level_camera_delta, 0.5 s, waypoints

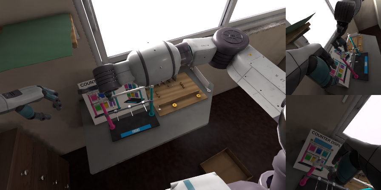R -192 547 464, -3 100 3, -24 -4 97, 16, tips 21 31 153, 23 81 155, 9 55 89. L -375 446 305, 11 98 18, -54 21 -82, 24, tips 21 -35 153, 30 -80 155, 6 -80 155. Base. Camera 865, -4 77 64, 100 5 0

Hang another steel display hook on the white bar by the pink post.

R506475507501497499499t500502500i500499500m500500504 L500500500500500500501t500500500i500500500m500500500 B500500500
